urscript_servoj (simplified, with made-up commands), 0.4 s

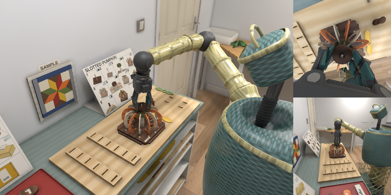R joints 117 35 86 118 -66 -89 -63, 572 -13 175, 1 1 -100, -57 -82 -1, 55. Torso joints 462. Camera 37 721 803, 48 -69 -54, -82 -58 2
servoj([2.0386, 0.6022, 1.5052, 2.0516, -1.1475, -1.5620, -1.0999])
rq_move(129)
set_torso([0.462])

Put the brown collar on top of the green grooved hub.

servoj([2.0200, 0.6040, 1.5019, 2.0627, -1.1683, -1.5543, -1.0925])
rq_move(151)
